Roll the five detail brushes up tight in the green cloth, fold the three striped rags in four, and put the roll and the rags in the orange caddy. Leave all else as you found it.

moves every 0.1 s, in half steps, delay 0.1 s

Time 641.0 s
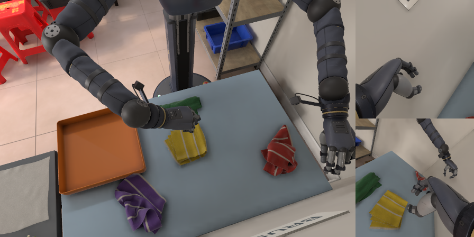C563 R499662325513599504595486529034t515522625i524572625m506572625r490540566l479539560e413607364 L604659290510583445518553583030t515476624i523431625m506431625r490460566l479461560e619623415

L487540522531506497500e491494486
L481534522529508500500e491498488
L479528522524510502500
L479522520520512501500
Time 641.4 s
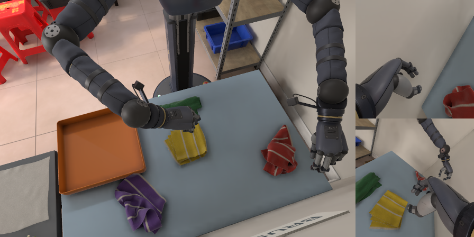C563 R499662325513599504595486529034t515522625i524572625m506572625r490540566l479539560e413607364 L602669295510593466522532592030t515476624i523431625m506431625r490460566l479461560e617622412

L481516518518512502500
L482512514514508503500
L487508511510506502500
L492504506506504499500
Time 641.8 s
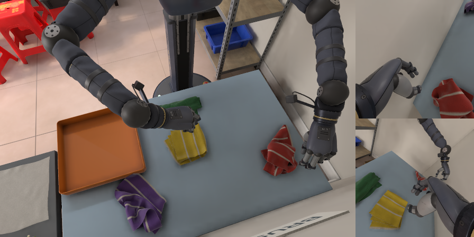C563 R499662325513599504595486529034t515522625i524572625m506572625r490540566l479539560e413607364 L597673299507597478529520594030t515476624i523431625m506431625r490460566l479461560e615621410

L498500501502502500500
hold
hold
hold
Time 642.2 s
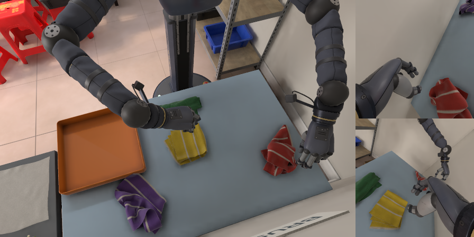C563 R499662325513599504595486529034t515522625i524572625m506572625r490540566l479539560e413607364 L596673300506598480531517594030t515476624i523431625m506431625r490460566l479461560e615621410

hold
R505498503501500496500
R517492506503502488500
R530484511504504481500
R542474514506506473500e495508505
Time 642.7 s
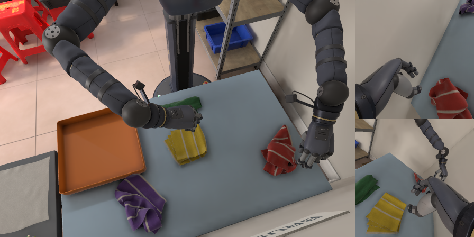C563 R502661325519598506594480528034t515522625i524572625m506572625r490540566l479539560e413608364 L596674300506598480531517594030t515476624i523431625m506431625r490460566l479461560e615621410

R550464516508510465500 L500500502
R555452513509514459500
R555442511513518454500
R552432506516524450500e488530516
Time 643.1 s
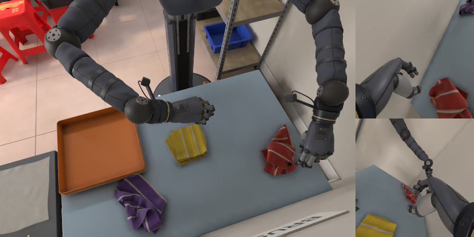C563 R514652328545589509587454518034t515522625i524572625m506572625r490540566l479539560e411611365 L596674301506598480531517594030t515476624i523431625m506431625r490460566l479461560e615621410

R542424495520530447500e485530519
R530422484524536448500e485534521
R516426475527540453500e482536525
R501432467533544456500e481538528
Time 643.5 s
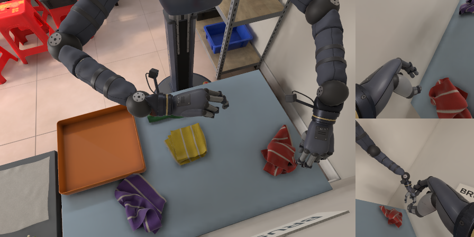C563 R524635326576564506564424490035t515522625i524572625m506572625r490540566l479539560e409618369 L596674301506598480531517594030t515476624i523431625m506431625r490460566l479461560e615621410

R487444460538546461500e481536530
R473462457542544469500e480536532
R464480459545542475500e480534534
R461500466549538485500
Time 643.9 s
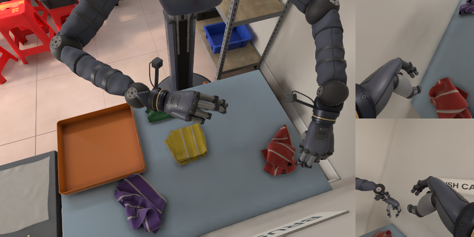C563 R520623317590542493534420450035t515522625i524572625m506572625r490540566l479539560e404625375 L596674301506598480531517594030t515476624i523431625m506431625r490460566l479461560e615621410

R458518478551532491500
R459530493552526496500e481528537
R463538508553520500500e481524537 L500500500
R470544522550512505500e482518533
